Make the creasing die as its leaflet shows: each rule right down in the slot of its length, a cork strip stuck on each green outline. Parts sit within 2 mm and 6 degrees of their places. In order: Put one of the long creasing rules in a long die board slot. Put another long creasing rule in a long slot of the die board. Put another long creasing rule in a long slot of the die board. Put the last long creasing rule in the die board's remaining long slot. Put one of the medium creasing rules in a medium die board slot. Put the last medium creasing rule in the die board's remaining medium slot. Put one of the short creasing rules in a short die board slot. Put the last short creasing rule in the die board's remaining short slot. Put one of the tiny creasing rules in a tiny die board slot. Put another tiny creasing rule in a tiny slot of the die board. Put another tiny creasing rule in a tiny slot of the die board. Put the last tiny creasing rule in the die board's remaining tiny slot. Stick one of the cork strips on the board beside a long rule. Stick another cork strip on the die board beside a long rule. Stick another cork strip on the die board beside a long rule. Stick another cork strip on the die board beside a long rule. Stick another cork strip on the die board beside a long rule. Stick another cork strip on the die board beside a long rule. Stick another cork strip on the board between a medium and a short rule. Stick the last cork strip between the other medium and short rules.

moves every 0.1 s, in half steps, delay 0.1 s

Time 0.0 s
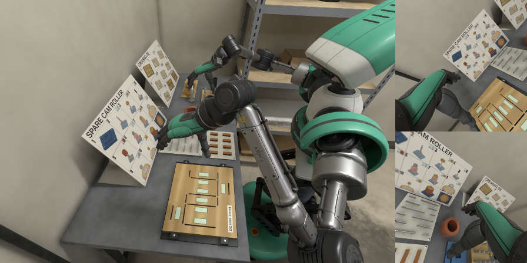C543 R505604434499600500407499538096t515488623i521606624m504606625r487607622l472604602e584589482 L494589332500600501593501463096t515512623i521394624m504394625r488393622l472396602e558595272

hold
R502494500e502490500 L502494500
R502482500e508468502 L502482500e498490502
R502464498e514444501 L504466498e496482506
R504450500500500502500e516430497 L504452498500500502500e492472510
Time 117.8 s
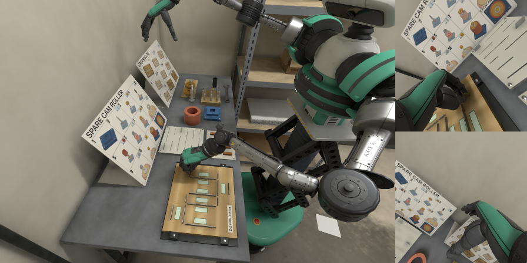C543 R463556447503600499400503501096t515488623i521606624m504606625r487607622l472604602e556538484 L494652359490599490599508486000t515459624i523447625m505448625r490457556l478458551e580589299

L501502498507500498500
L501502498506500500500
hold
hold
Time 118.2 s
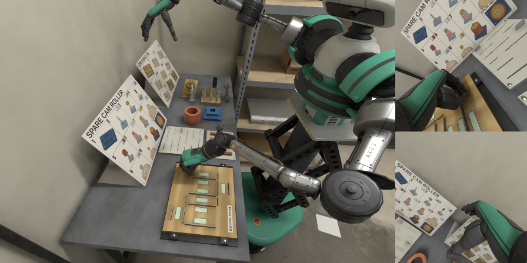C543 R463556447503600499400503501096t515488623i521606624m504606625r487607622l472604602e556538484 L494653359490599493599509486000t514459624i523447625m505448625r490457556l478458551e581589298

hold
L499502497504500500500
L500504496509500499500
L500504496507500498500
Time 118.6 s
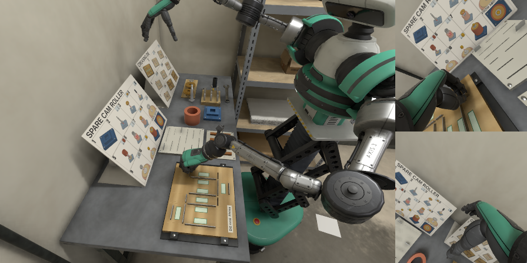C543 R463556447503600499400503501096t515488623i521606624m504606625r487607622l472604602e556538484 L494653359490599496599509486000t514459624i523447625m505448625r490457556l478458551e581589298

L501502498
hold
hold
Lt500492498i499504499m500505498
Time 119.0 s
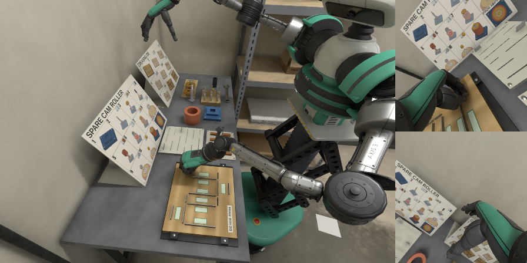C543 R463556447503600499400503501096t515488623i521606624m504606625r487607622l472604602e556538484 L494654359491600498599509486000t514459624i523447625m505448625r490457556l478458551e582589297

Lt500501500i500501500m500501500
Li500499500m500499500
Lt500501500i500498500m500498500
Lt500501500i500497500m500497500
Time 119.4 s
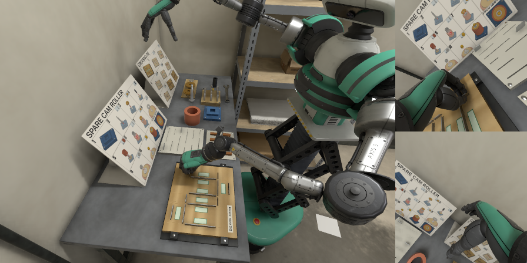C543 R463556447503600499400503501096t515488623i521606624m504606625r487607622l472604602e556538484 L494654359491600498599509486000t514462624i523446625m505447626r490457556l478458551e582589297

L500496500t500502500i500497500m500497500
L499488502t500504500i500496500m500495500r500501502l500501503
L499476504m501495500r500502506
L497464518t501503500i501498500r500501505l501502506
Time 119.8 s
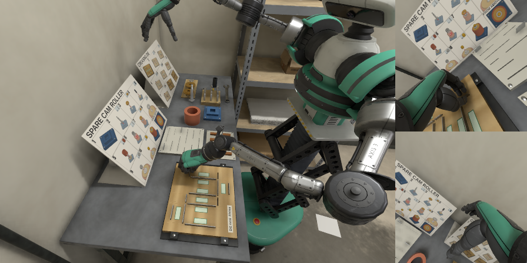C543 R463556447503600499400503501096t515488623i521606624m504606625r487607622l472604602e556538484 L494652359490600498599509486008t514465624i523442625m505442626r490458558l478459552e582589297

L493456536l500501503
L487464566500498500500r500500502l500500503e461502534
L482480590r500500502l500500502e449512555
L481492609500496500500r500500502e443522574
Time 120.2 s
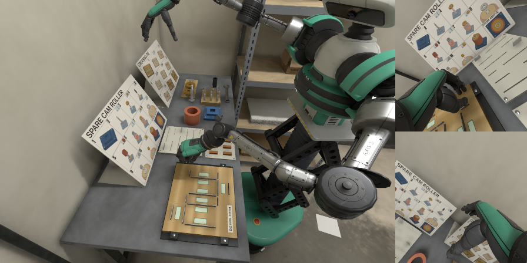C543 R463556447503600500400503501096t515488623i521606624m504606625r487607622l472604602e556538484 L493645368491600498599509487012t515467624i524440625m506440626r490459563l478460557e578588300

L479498614r500500502e446526584
L478498616l501500501e447522591
L479500614499498502500r500501501e452516597
L479498614499496502500r500501501e458510602
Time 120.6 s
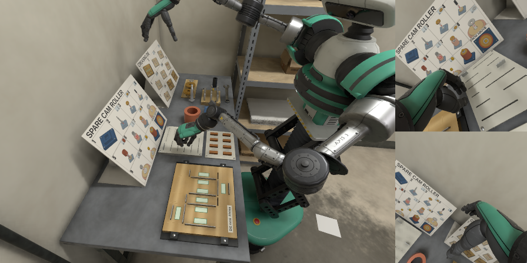C543 R463556447503600500400503501096t515488623i521606624m504606625r487607622l472604602e556539484 L488645391491600498599509489012t515467624i524440625m506440626r490459565l479460559e567592316

L479498614501496503500r500501501l500501501e463506606
L481500610501496503500
L482502602
L484514584
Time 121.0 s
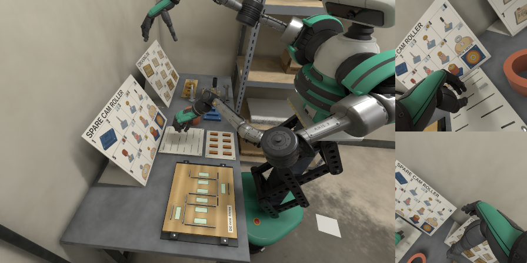C543 R463556447503600500400503501096t515488623i521606624m504606625r487607622l472604602e556538484 L484645411491600498599509491012t515467624i524440625m506440626r490460566l479461560e559594337

L487528561
L493536534
L497534514
L500528500
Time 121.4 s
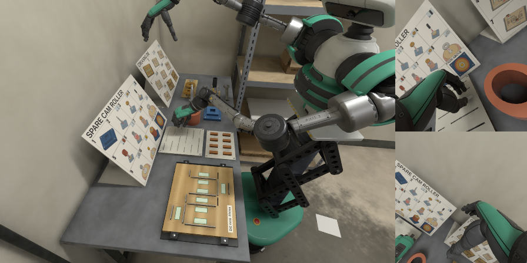C543 R463556447503600499400503501096t515488623i521606624m504606625r487607622l472604602e556538484 L482650425490600497599509492012t515467624i524440625m506440626r490460566l478461560e558595352

L501520498
L503510499
L500504500
hold
